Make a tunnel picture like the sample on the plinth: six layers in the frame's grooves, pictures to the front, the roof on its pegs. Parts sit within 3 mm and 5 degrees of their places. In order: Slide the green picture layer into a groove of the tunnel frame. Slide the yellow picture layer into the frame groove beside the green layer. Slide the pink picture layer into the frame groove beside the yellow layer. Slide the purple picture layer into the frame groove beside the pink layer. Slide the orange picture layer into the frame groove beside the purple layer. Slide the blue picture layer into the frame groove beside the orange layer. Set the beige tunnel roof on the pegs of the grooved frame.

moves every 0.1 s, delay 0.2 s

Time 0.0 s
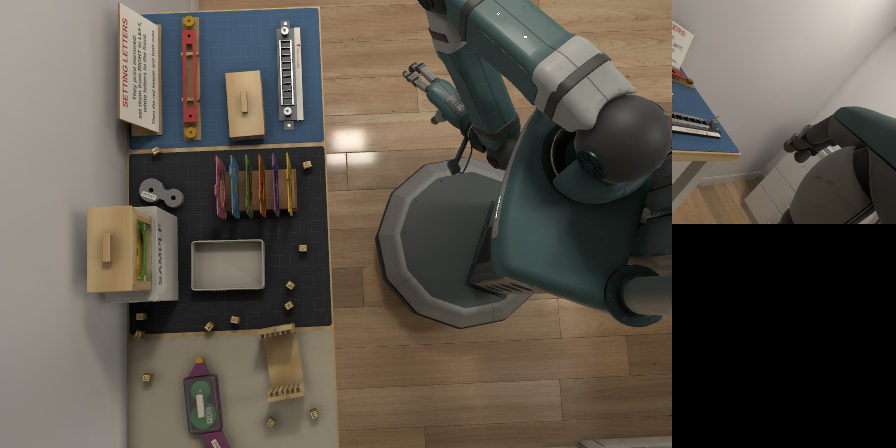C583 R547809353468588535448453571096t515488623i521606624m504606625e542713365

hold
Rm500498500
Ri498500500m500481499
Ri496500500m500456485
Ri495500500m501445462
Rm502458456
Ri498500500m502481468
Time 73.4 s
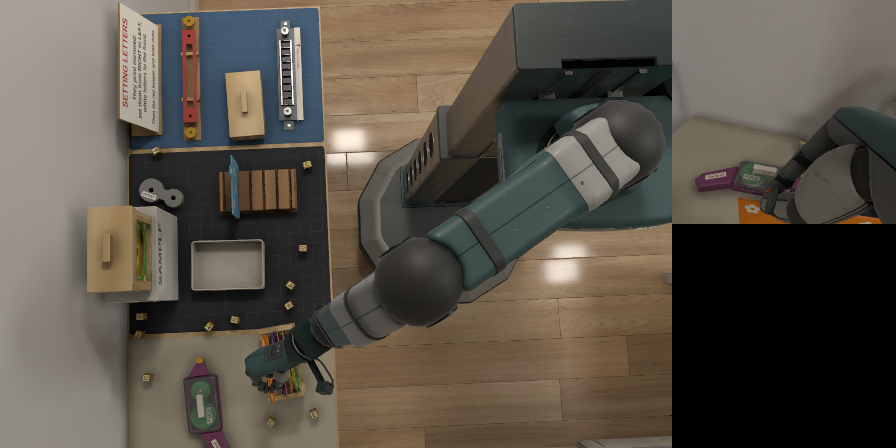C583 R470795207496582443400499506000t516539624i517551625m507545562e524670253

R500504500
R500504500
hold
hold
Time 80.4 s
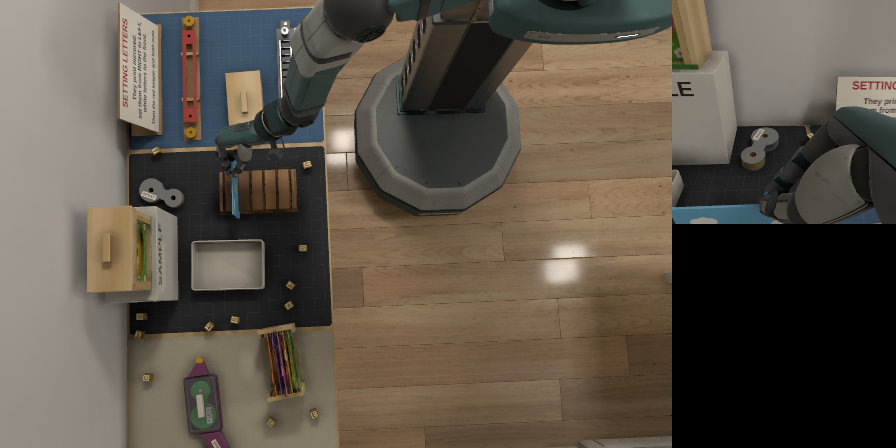C583 R446818315479579442406501535000t515538624i517551625m506543572e508694347

R500482500m500500497
R500470500t502512496m500500497
R500460500
R500454500m500500497
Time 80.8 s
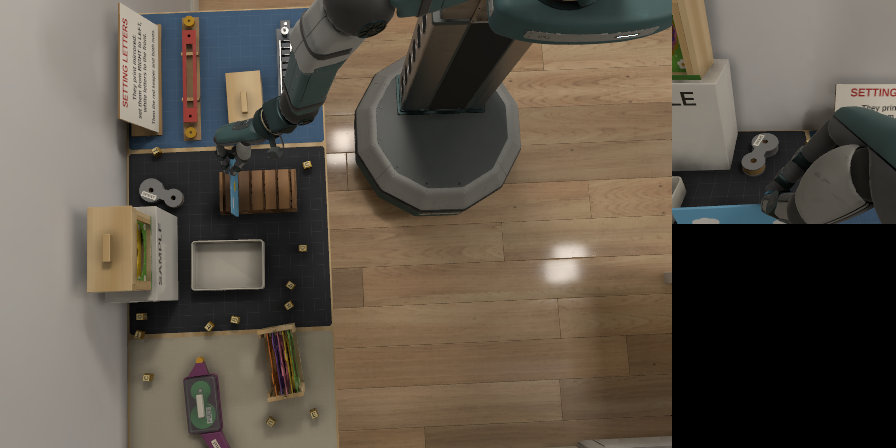C583 R446813315479579442406501535000t515539624i517551625m506543569e509690347

R501453499
R502453496t502513495m500500497
R503456490500498500500
R508468476500496500500
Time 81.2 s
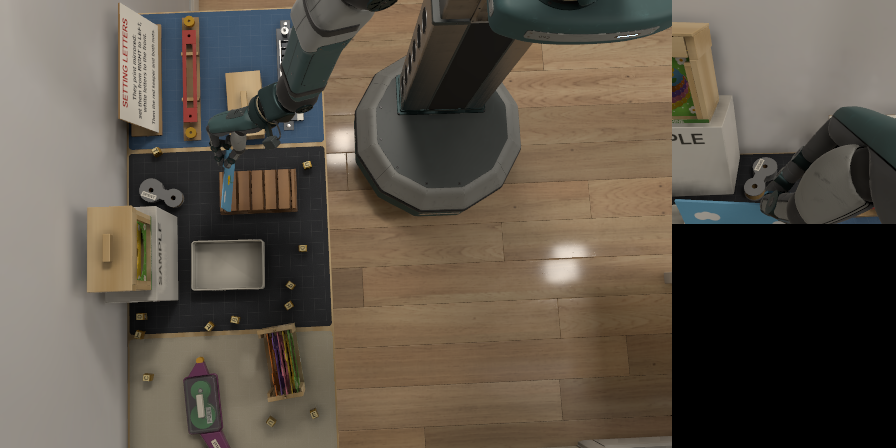C583 R446794316479579442406500535000t515539624i517550625m506544566e511673348

R513482462499493500500m500501498
R517495454499491500500
R518502451499491500500
R518505450499491500500
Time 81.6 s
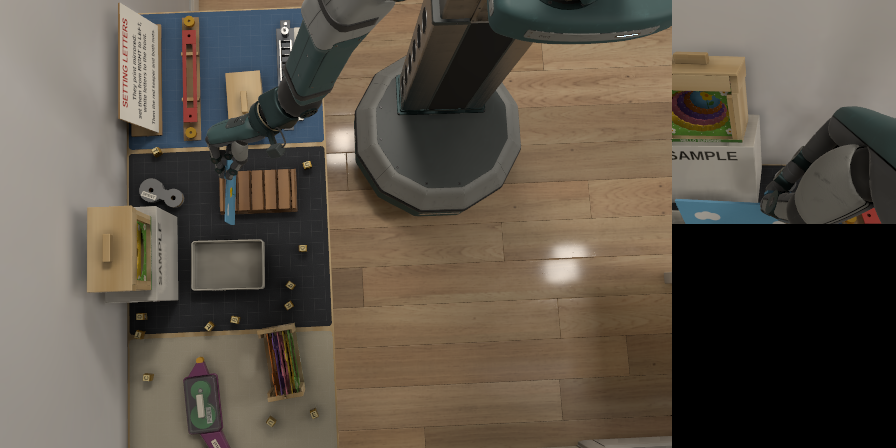C583 R450782305483578440404501528000t515539624i517551625m506544563e516661345

R518505450499491500500
R518505452499491500500
R517504456499492500500
R513503466500494500500
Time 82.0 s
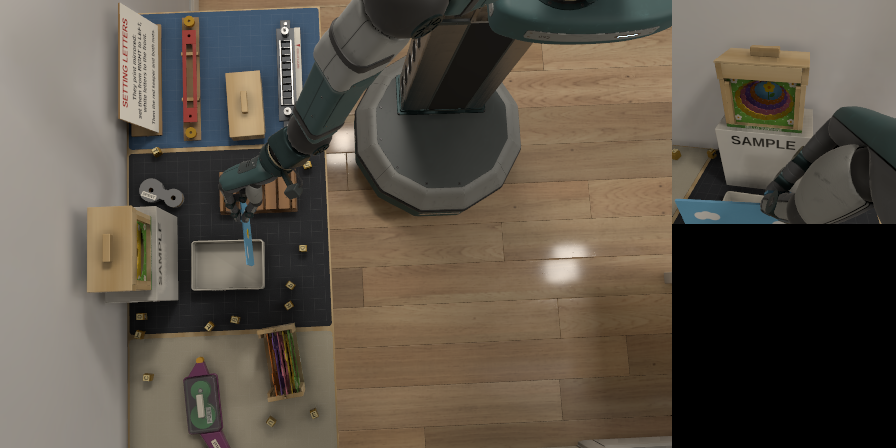C583 R458784284491578438401501515000t515539624i517551625m506545563e520664334

R509502477500496500500
R505500488
hold
hold
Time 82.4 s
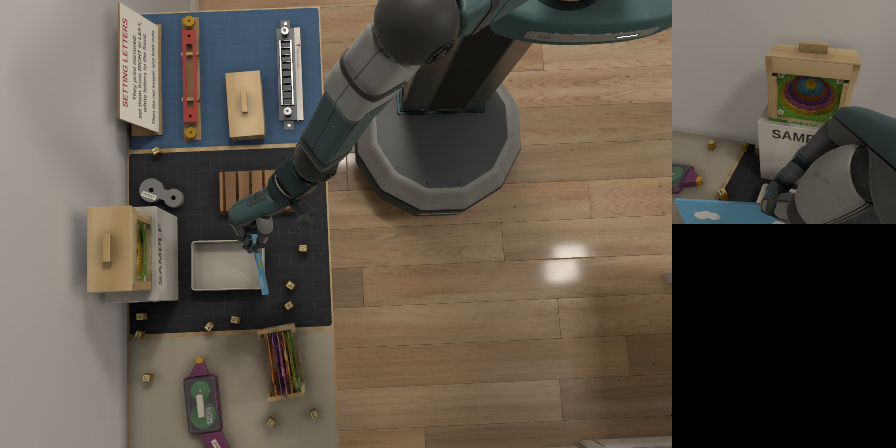C583 R462785272496578437400501507000t515539624i517551625m506545563e523667328

hold
B503500500
R500500500500500501500 B512500500
B526500500
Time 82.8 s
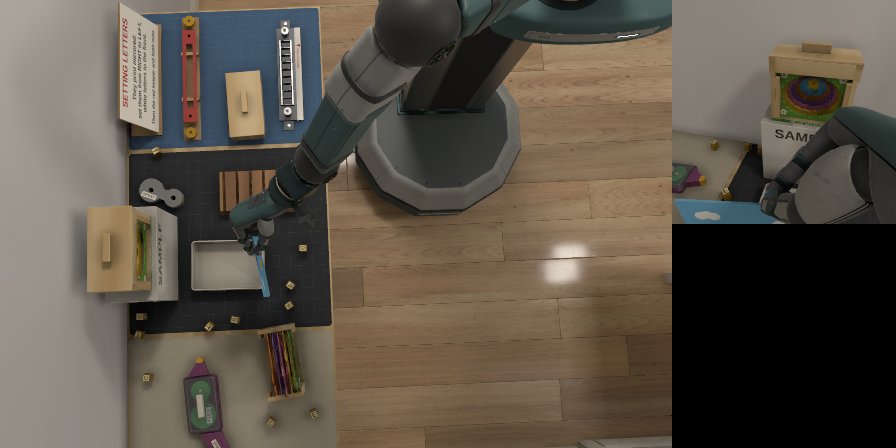C583 R463785271496577437400501507000t515539624i517551625m506545563e524667327

R500502497500500500500 B539500500
B550500500
R500501498 B558500500
B563500500
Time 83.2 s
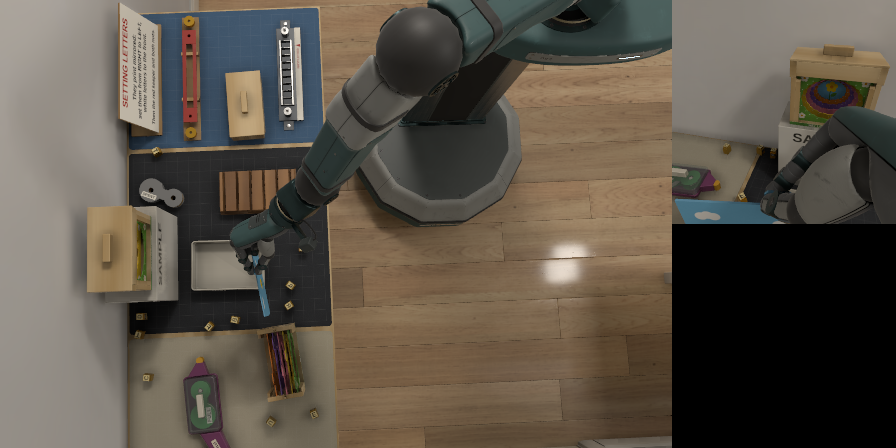C583 R463785259496577436400500507000t515539624i517551625m506545563e524667317

B564500500
B562500500
B557500500
B550500500
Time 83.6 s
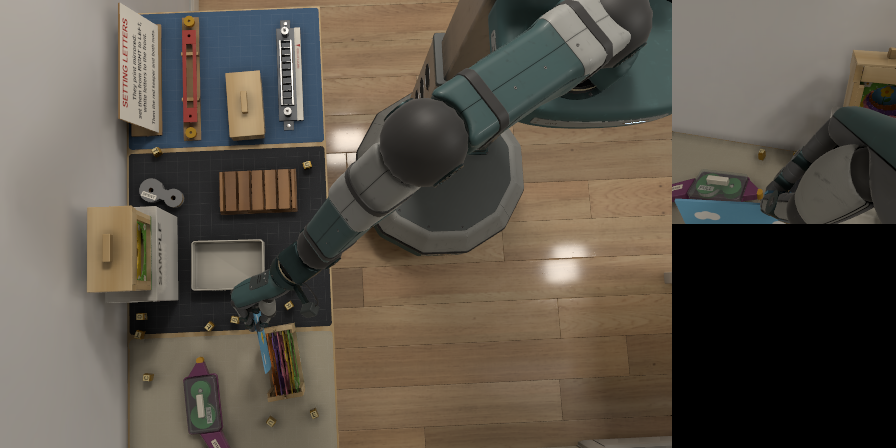C583 R464785232496577437400500507000t515539624i517551625m506545563e525667292

B539500500
B526500500
B512500500
hold
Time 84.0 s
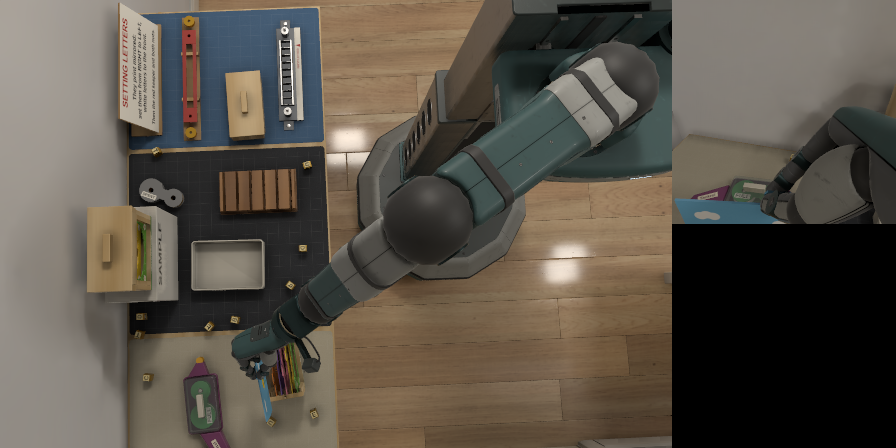C583 R465786213496577437400500507000t515539624i517551625m506545563e526667271

hold
hold
hold
hold
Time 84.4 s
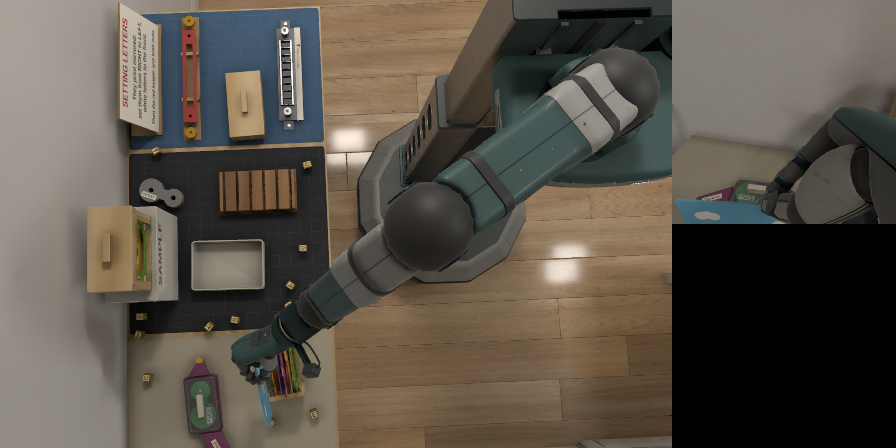C583 R465785212496577436400500507000t515539624i517551625m506545563e526667268

hold
hold
hold
hold
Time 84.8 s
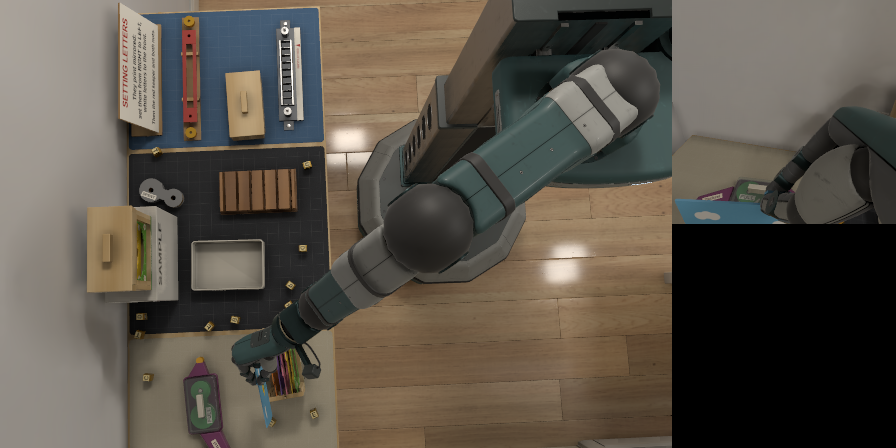C583 R465785212496577436400500507000t515539624i517551625m506545563e526667268

R500502509500501500500
R500504519500503500500
R499509522500503500500
R499515519500503500500
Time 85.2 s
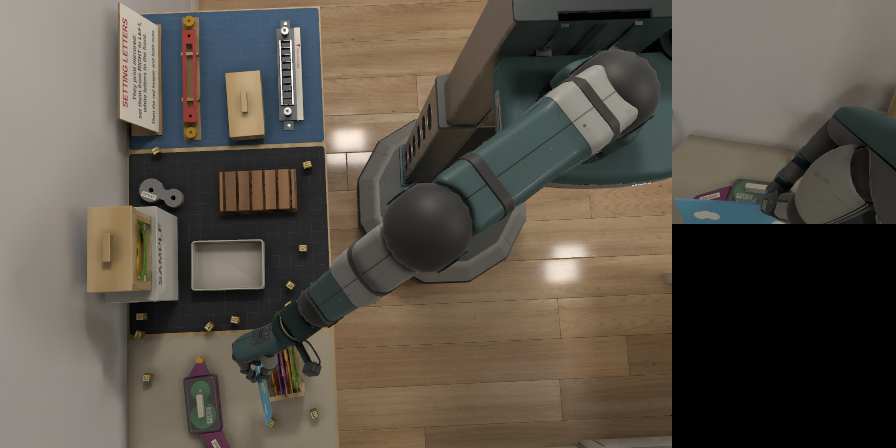C583 R465786214495577437400500508000t515539624i517551625m506545563e526667268

R500518511
R500517504
R500511501
hold
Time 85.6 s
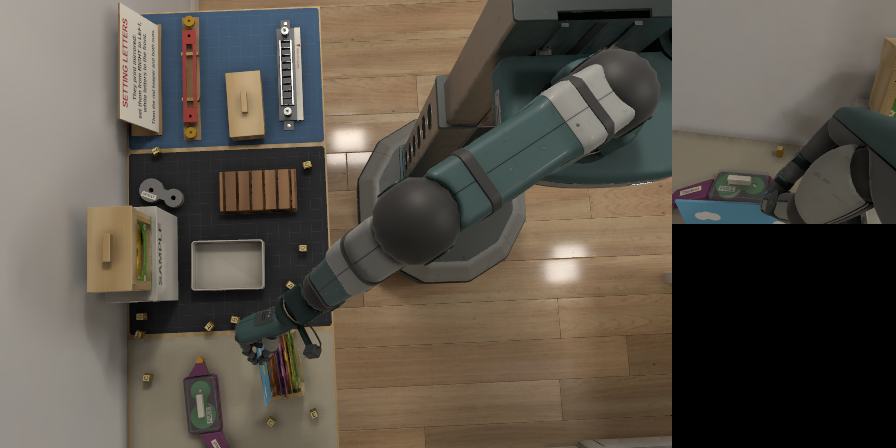C583 R465792220493577437401500511000t515539624i517551625m506545563e523670270

hold
hold
R499501500
R499503500
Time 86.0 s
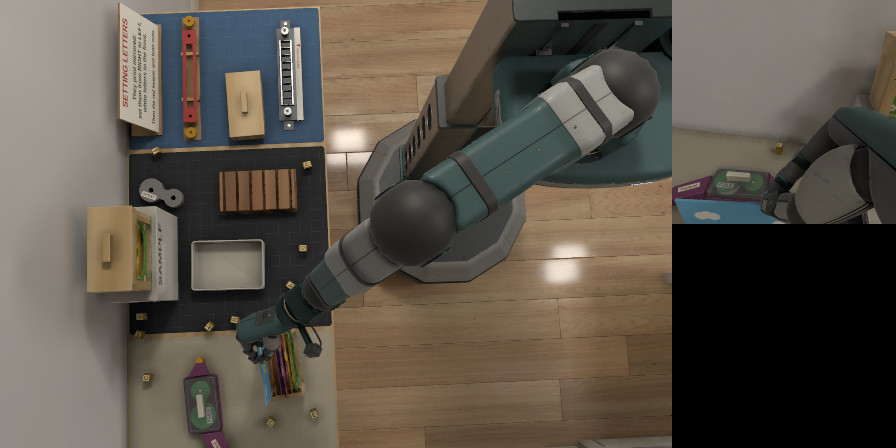C583 R465794220493577437401500511000t515539624i517551625m506545563e523673270

R499504500
R500504500
R500504500
R500504500
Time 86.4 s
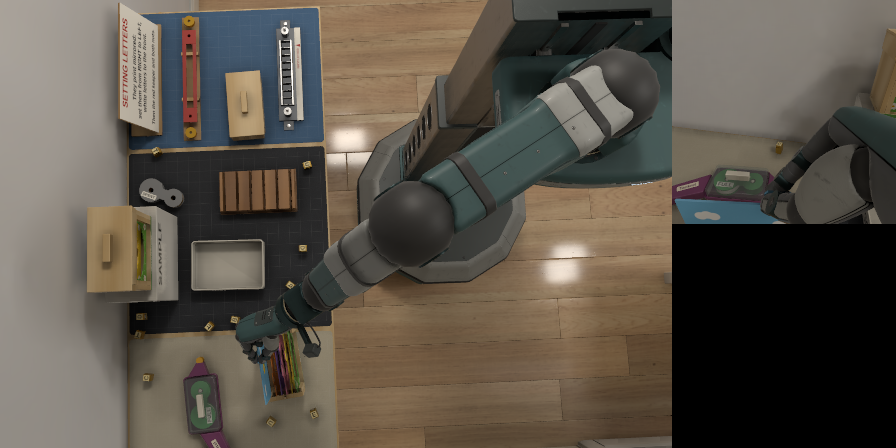C583 R464795220493577437401500512000t515539624i517551625m506545563e522674270

R500504500t503513495i502488495
R500504500
R500503500
hold
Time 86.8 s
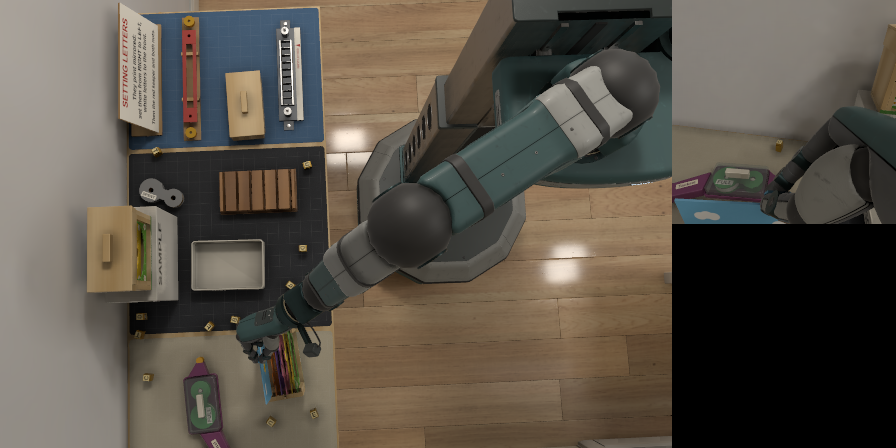C583 R464797220493577437401500512000t515539624i517551625m506545563e522675269

hold
hold
R501506501
R501514501
R501522500
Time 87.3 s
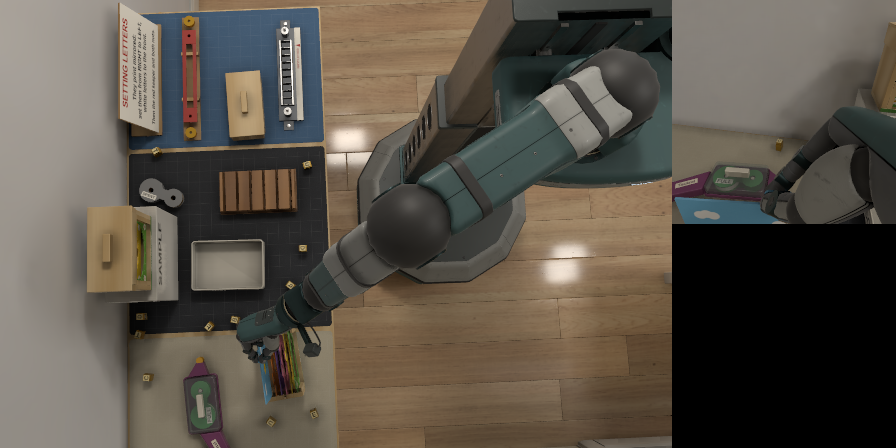C583 R464798220493577437401500512000t515539624i517551625m506545563e522676269

R501527500
R500529500
R500528501
R500524501
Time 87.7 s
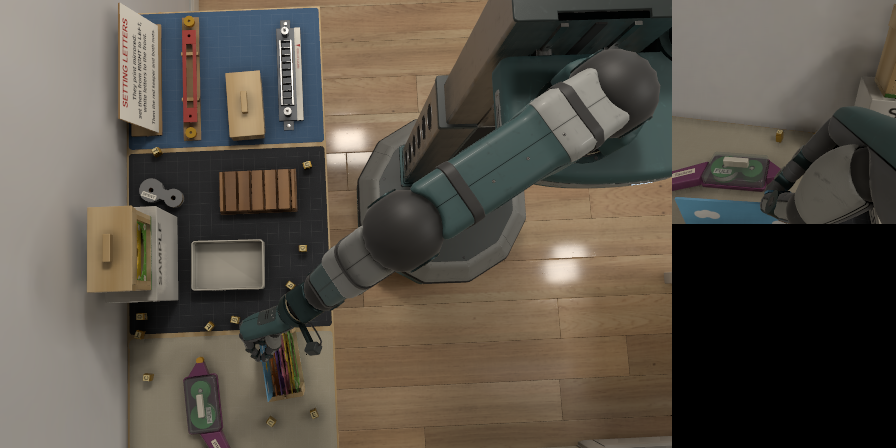C583 R465806220493577437401500511000t515539624i517551625m506545563e521684269

R500518501
R500512500
R500507500
hold
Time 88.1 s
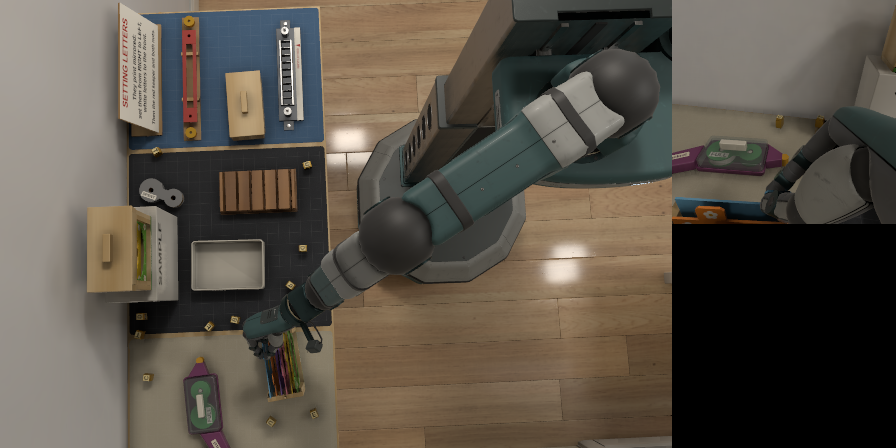C583 R465816220493577437401500511000t515539624i517551625m506545563e520694268

hold
R500500501t502510497i502491497
R500498501t501503499i501497499
R500493500t500499500i500501500
